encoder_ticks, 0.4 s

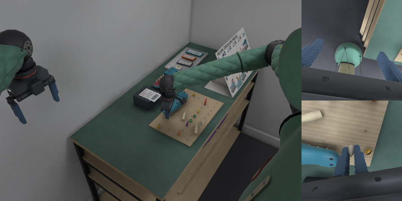R joints 57 67 -79 106 72 -74 22, 675 -448 74, 0 0 -100, -32 95 0, 11. L joints 101 37 -88 100 100 -97 63, 783 115 499, 0 0 -100, 0 -100 0, 110. Torso joints 769. Base. Camera 153 374 1007, 46 -61 -65, -81 -58 -4
2697,2814,1146,3255,2867,1205,2293,11,3195,2474,1050,3182,3182,944,2765,110,769,0,0,2048

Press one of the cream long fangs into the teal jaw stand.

2747,2797,1153,3142,2920,1182,2127,0,3195,2474,1050,3183,3182,944,2765,110,769,0,0,2048
